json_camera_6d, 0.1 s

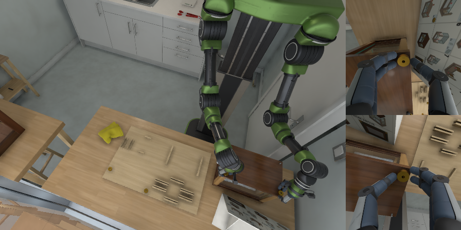R 289 315 977, -7 55 83, -100 -5 -6, 28, tips 0 -23 145, 12 22 147, -12 22 146. L 564 405 937, -6 54 84, -51 71 -49, 28, tips 0 23 146, 12 -22 147, -12 -22 146. Base. Camera 2038, 6 -55 -83
{"right": {"position": [0.289, 0.315, 0.977], "rotation": [-0.010, 0.834, -0.552, -0.997, -0.049, -0.056], "gripper": 0.028, "thumb": [0.000, -0.023, 0.145], "index": [0.012, 0.022, 0.147], "middle": [-0.012, 0.022, 0.146]}, "left": {"position": [0.564, 0.405, 0.937], "rotation": [0.859, 0.455, -0.233, -0.508, 0.707, -0.492], "gripper": 0.028, "thumb": [0.000, 0.023, 0.146], "index": [0.012, -0.022, 0.147], "middle": [-0.012, -0.022, 0.146]}, "base": [0.000, 0.000, 0.000]}

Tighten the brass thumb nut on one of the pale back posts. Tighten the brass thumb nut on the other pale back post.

{"right": {"position": [0.291, 0.315, 0.977], "rotation": [0.200, 0.825, -0.529, -0.978, 0.136, -0.158], "gripper": 0.019, "thumb": [0.000, -0.018, 0.145], "index": [0.012, 0.018, 0.147], "middle": [-0.012, 0.018, 0.146]}, "left": {"position": [0.564, 0.405, 0.936], "rotation": [0.948, 0.291, -0.128, -0.313, 0.782, -0.539], "gripper": 0.018, "thumb": [0.000, 0.017, 0.146], "index": [0.012, -0.017, 0.147], "middle": [-0.012, -0.018, 0.146]}, "base": [0.000, 0.000, 0.000]}
